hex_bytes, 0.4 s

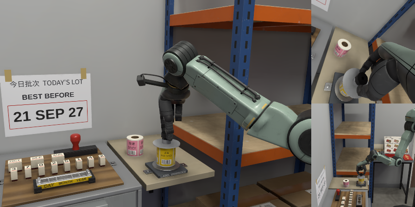R 38 269 844, 0 100 0, -3 0 100, 17, tips 12 30 148, 23 79 151, 8 54 76, -14 52 67. Base. Camera 1270, 0 21 98, 100 -2 0

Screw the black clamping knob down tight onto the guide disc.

7DD7B96297DA93C887B3A8477678077D98D67FA8007E78818007CE874800800800
